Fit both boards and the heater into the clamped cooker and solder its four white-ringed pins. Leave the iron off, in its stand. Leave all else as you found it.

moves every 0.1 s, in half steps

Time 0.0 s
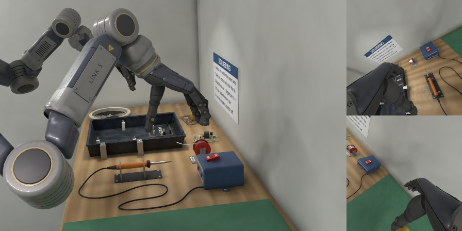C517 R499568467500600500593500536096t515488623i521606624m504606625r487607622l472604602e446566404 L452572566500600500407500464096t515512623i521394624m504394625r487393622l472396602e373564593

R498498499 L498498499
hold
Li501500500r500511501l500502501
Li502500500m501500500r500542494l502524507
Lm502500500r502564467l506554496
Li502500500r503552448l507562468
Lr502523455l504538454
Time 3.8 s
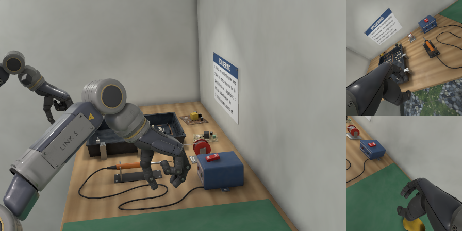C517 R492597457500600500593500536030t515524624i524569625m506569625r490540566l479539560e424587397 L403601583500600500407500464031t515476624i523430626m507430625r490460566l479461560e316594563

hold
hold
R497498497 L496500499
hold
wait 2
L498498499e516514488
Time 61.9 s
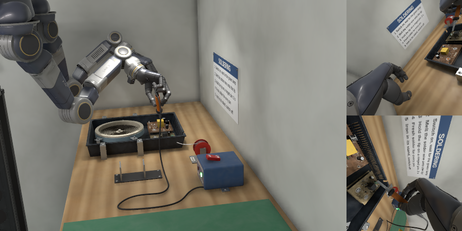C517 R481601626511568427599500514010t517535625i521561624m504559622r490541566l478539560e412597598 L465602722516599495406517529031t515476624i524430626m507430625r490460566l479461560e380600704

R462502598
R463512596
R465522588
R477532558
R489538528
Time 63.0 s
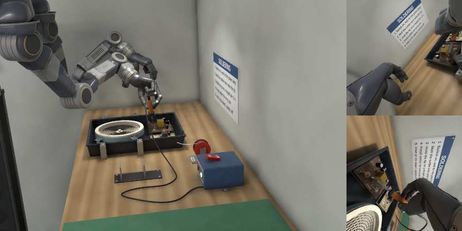C517 R473611649510568427599500514010t517535625i521561624m504559622r490541566l478539560e411588612 L465602722516598495406517529031t515476624i524430626m507430625r490460566l479461560e380600704

hold
R499506498
R500514500
R498514499
R498510499
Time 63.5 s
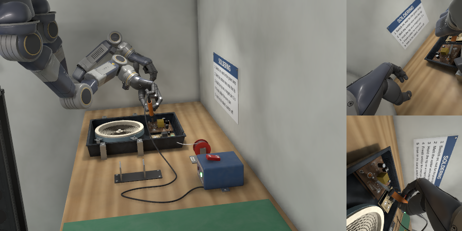C517 R473613650510568427599500514010t517535625i521561624m504559622r490541566l478539560e411588612 L465602722516598495406517529031t515476624i524430626m507430625r490460566l479461560e380600704

R498506499
R499502498
hold
hold
hold
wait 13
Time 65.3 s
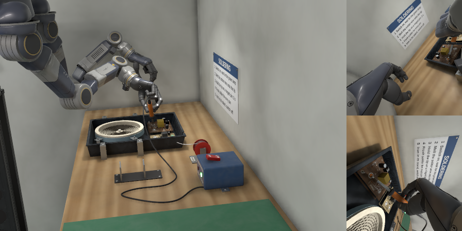C517 R473614650510568427599500514010t517535625i521561624m504559622r490541566l478539560e410588612 L465602722516598495406517529031t515476624i524430626m507430625r490460566l479461560e380600704

hold
hold
hold
R498484499
R499468498
R501444490
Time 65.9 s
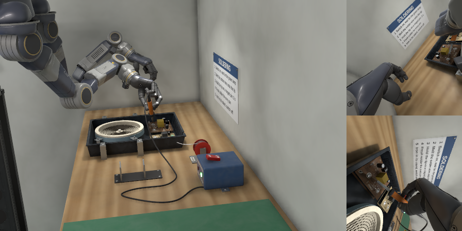C517 R473611650510568427599500514010t517535625i521561624m504559622r490541566l478539560e411588612 L465602722516598495406517529031t515476624i524430626m507430625r490460566l479461560e380600704

R502432476502502499500
R509448442503506497500
R515476409503508497500
R518494393505510497500
R518500391505510497500
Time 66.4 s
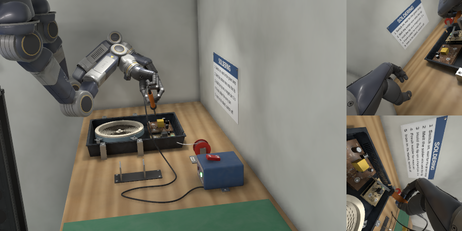C517 R476601632508570429600498509010t517535625i521561624m504559622r490541566l478539560e412594603 L465602722516598495406517529031t515476624i524430626m507430625r490460566l479461560e380600704

R518502393503510497500
R519502393503510497500 L498498499
R519502393505510495500
R518502393505510495500
R518502393503510497500
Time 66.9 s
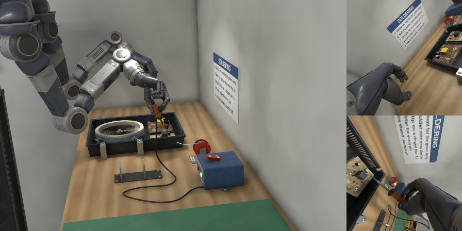C517 R482602603504574432600494500010t517535625i521561624m504559622r490541566l478539560e409602587 L465602722516598495406517529031t515476624i524430626m507430625r490460566l479461560e380600704

R520502392503510497500
R520502392505510495500
R518502393505510495500
R516502392505510495500
R515502394505512495500
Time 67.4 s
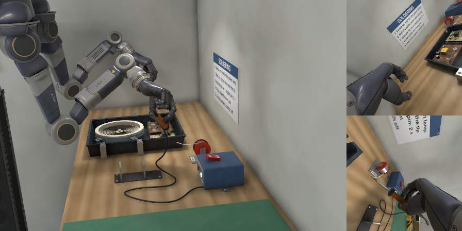C517 R487603574500577436599491489010t517535625i521561624m504559622r490541566l478539560e404606577 L465602722516598495406517529031t515476624i524430626m507430625r490460566l479461560e380600704

R507506403510520492500
R496510414515526489500
R486510434516530488500
R480508449516532488500
R478510457516530488500
